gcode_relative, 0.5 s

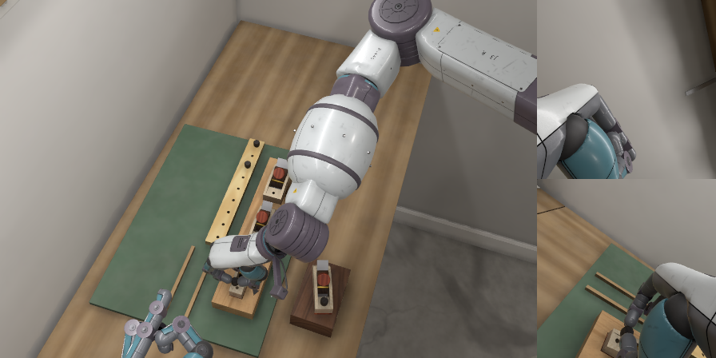R 613 11 84, 0 0 -100, 100 8 0, 3, tips 24 41 133, 28 72 135, 9 56 79. L 603 222 433, 34 -93 17, -94 -34 -1, 0, tips 29 -54 100, 26 -60 154, 8 -54 93. Base. Camera 369 444 1130, 22 -54 -81, -92 -38 1

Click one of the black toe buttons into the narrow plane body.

T1 G91 G1 X-1.3 Y0.7 Z-1.5 A0.0 B0.0 C0.0 S0.4
